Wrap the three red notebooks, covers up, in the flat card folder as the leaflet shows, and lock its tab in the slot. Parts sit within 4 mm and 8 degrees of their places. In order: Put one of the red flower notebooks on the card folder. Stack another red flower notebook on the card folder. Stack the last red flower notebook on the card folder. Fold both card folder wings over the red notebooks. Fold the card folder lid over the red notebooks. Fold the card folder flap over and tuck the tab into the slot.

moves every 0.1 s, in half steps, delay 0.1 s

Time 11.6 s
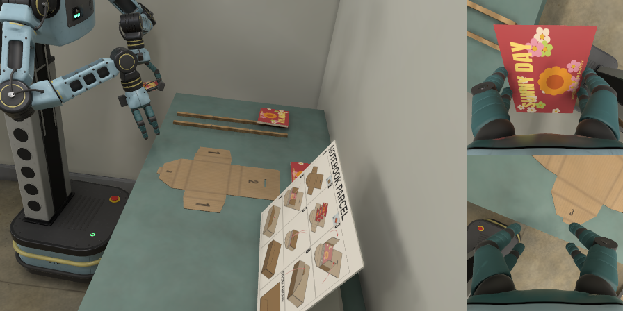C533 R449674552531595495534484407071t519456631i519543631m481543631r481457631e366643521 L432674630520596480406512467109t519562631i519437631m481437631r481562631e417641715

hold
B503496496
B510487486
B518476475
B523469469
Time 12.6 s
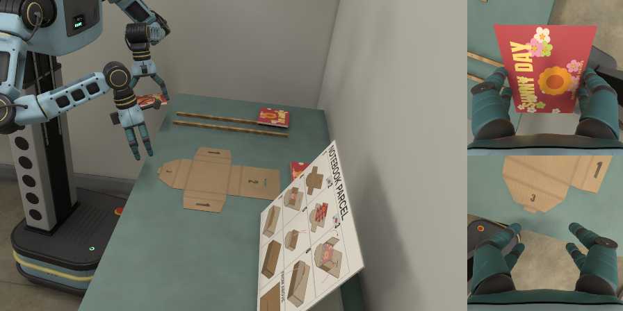C533 R449675524530595492524484404071t519456631i519543631m481543631r481457631e363643504 L440674604517596479403512477109t519562631i519437631m481437631r481562631e434641692

B534486479
B544480473
B550477468
B553476466
B552477467
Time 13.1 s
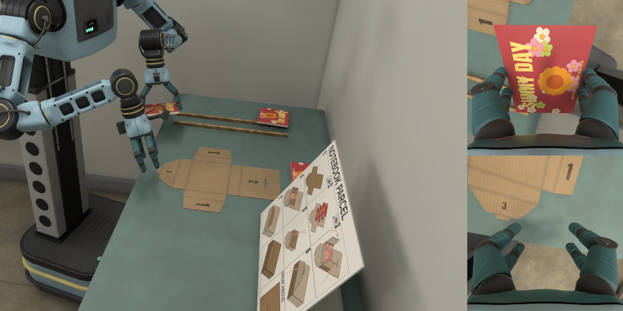C533 R457675505529595489516484403071t519456631i519543631m481543631r481457631e370643491 L456674586515596477402512485109t519562631i519437631m481437631r481562631e456641672

B547479471
B539482475
B529487481
B516493489
B508497496
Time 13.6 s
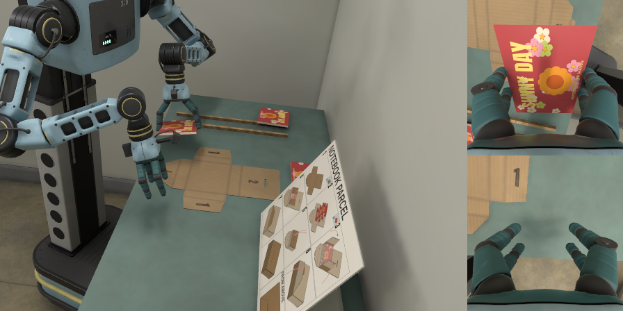C533 R466675479528595486506484401071t519456631i519543631m481543631r481457631e377643474 L472675559512596476401512495109t519562631i519437631m481437631r481562631e481641645

B512499495
B525499489
B537498483
B546497479
B549496478
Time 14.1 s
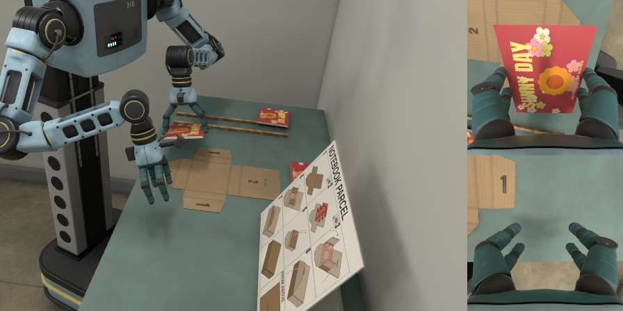C533 R470674472528595485502483401071t519456631i519543631m481543631r481457631e383643469 L480674552512596475401512499109t519562631i519437631m481437631r481562631e493641636

B546496480
B538497483
B526498488
B512499494
hold
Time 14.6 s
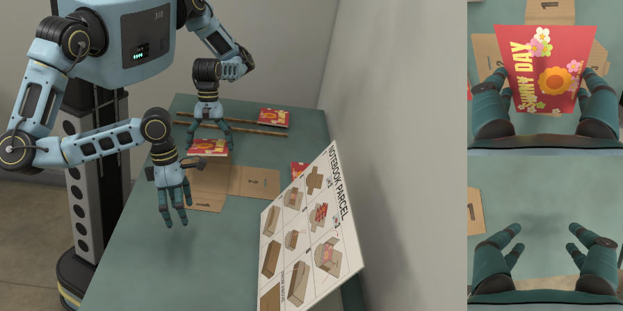C533 R483675455526595483495484401071t519456631i519543631m481543631r481457631e394643459 L498675534510596475401512506109t519562631i519437631m481437631r481562631e516641618

hold
Li500532504m500532504r500471504
hold
hold
hold
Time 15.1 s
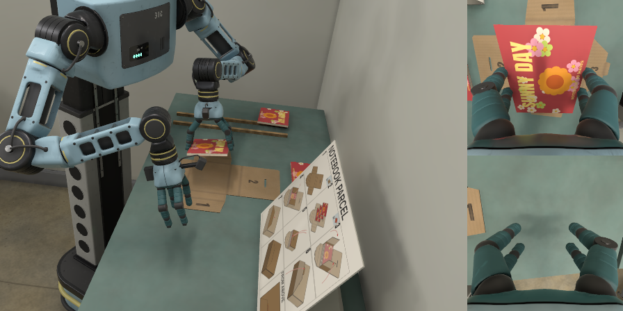C533 R482674455527595483495484401071t519456631i519543631m481543631r481457631e395643459 L498674534510596474401512506109t519562631i519437631m481437631r481562631e517641617

hold
L497510500504500502500
L500526497511500504500
L502550490521500508500e509500465
L504568489529500512500e511500453
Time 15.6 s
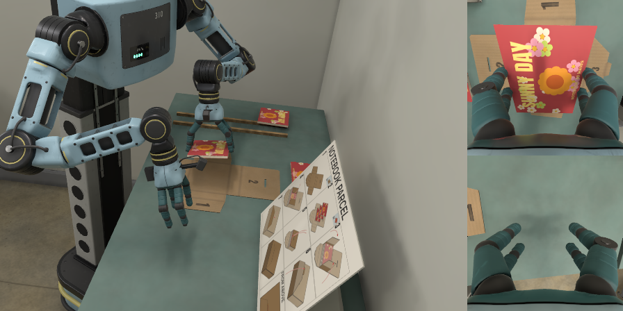C533 R482674455527595483495484401071t519456631i519543631m481543631r481457631e395643459 L498676533509597477401511506109t519562631i519437631m481437631r481562631e516641616

L502578487532500512500
L501580489531500510500
L501570492521500508500
L500556497512500505500
L500536500
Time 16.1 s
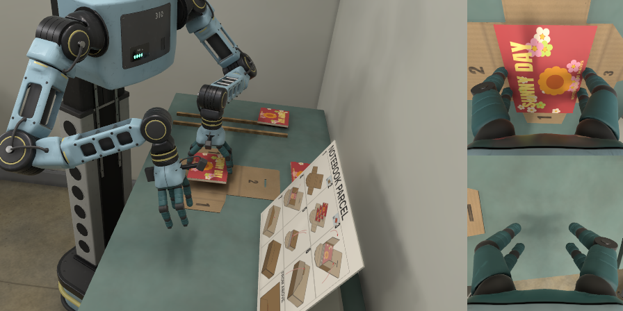C533 R483674455527595483495484401071t519456631i519543631m481543631r481457631e395643459 L498692531501600498400502508109t519562631i519437631m481437631r481562631e517643606

L500522503t500486503i500524504m500524504r500479504
Lt500495501i500508502m500508502r500493502
L499504501t500501500i500499500m500499500r500501500
Lt500503500i500497500m500497500r500503500
Lt500505499i500495499m500495499r500505499
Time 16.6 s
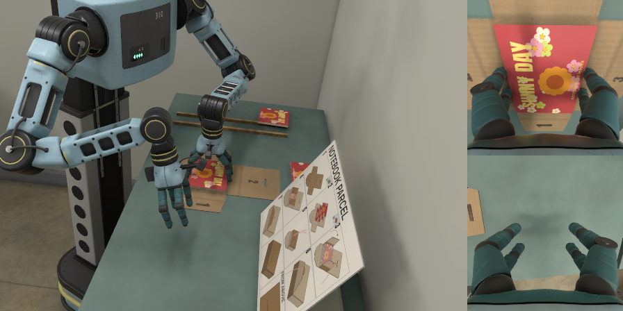C533 R483674455527595483495484401071t519456631i519543631m481543631r481457631e395643459 L498697531500600500400500508112t519564631i519435630m481435631r481564631e516644605

Lt500508497i500493497m500493497r500507497
Lt500506498i500496498m500496498r500507497
Lt500503499r500504498
Lr500501500
Lt500499500
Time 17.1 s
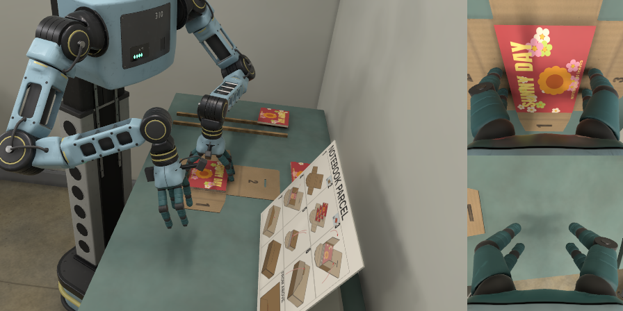C533 R483674455527595483495484401071t519456631i519543631m481543631r481457631e395643459 L498697531500600500400500508112t519571628i519429628m481429628r481570628e516644605

Lr500499500
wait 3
L500492503
L501482501t500501500i500499500m500499500r500501500
L511464504496500498500
L524448506491500492500t500501499i500499499m500499499r500502499
L546436510481500488500
L566432514474500483500
